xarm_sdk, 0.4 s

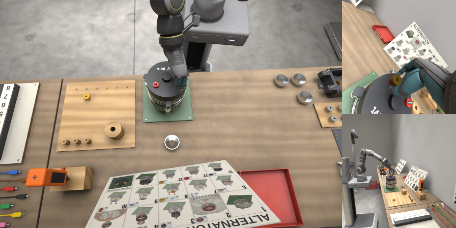R 490 -98 190, -3 -1 -100, 95 31 -3, 19, tips 12 18 105, 13 61 106, 5 37 62. Base. Camera 781 -99 674, -35 -2 -94, -9 100 1
arm.set_servo_cartesian([490.1, -97.7, 190.4, -178.4, 0.2, 108.2])
arm.set_gripper_position(198)
arm.move_thumb(12.2, 17.5, 104.6)
arm.move_index(13.2, 61.2, 105.7)
arm.move_middle(5.3, 36.7, 62.1)
base.move(0.0, 0.0, 0.0)

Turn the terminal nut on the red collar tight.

arm.set_servo_cartesian([492.1, -98.4, 190.9, -179.4, 0.2, 154.1])
arm.set_gripper_position(116)
arm.move_thumb(13.2, 22.0, 104.6)
arm.move_index(13.2, 55.6, 105.7)
arm.move_middle(5.3, 36.9, 62.4)
base.move(0.1, 0.1, 0.0)
